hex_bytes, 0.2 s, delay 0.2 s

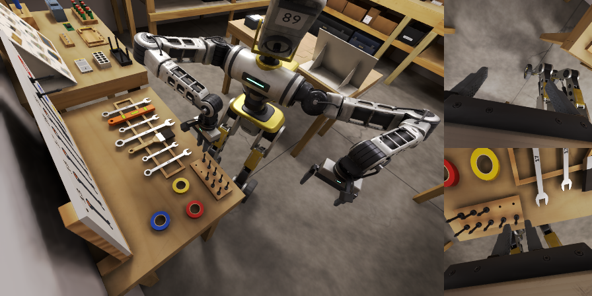R 21 636 486, -5 100 -4, -64 0 77, 26. L 413 549 280, 0 100 0, -82 0 58, 110. Base. Camera 760, 12 79 60, 99 -16 0

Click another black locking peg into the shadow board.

7FC80180B800800800C3D800800800800800800000800800800
